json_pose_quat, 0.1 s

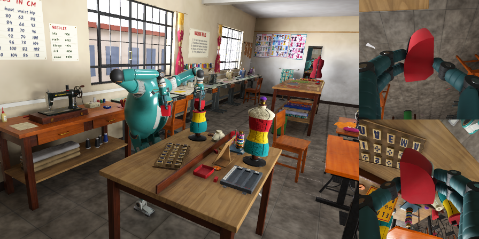R 305 -232 1093, 16 14 -98, -66 76 0, 44, tips 0 -31 145, 12 28 146, -12 32 147. L 286 329 1072, -9 18 -98, -99 8 11, 37, tips 0 27 145, 12 -25 146, -12 -28 147. Base. Camera 1273 -1675 1492, -49 83 -27, 85 52 5
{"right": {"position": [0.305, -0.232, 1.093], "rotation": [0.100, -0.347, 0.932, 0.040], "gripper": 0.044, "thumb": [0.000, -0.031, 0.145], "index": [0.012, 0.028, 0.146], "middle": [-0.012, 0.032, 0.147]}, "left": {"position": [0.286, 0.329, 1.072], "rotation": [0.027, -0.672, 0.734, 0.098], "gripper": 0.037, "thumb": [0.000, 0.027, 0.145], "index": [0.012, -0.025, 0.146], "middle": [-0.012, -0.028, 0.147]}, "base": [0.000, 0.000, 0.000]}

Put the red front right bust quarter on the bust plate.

{"right": {"position": [0.316, -0.177, 1.101], "rotation": [0.092, -0.427, 0.898, 0.050], "gripper": 0.029, "thumb": [0.000, -0.016, 0.142], "index": [0.012, 0.018, 0.144], "middle": [-0.012, 0.016, 0.144]}, "left": {"rotation": [0.027, -0.671, 0.734, 0.098], "gripper": 0.022, "thumb": [0.000, 0.013, 0.140], "index": [0.012, -0.015, 0.144], "middle": [-0.012, -0.013, 0.143]}}
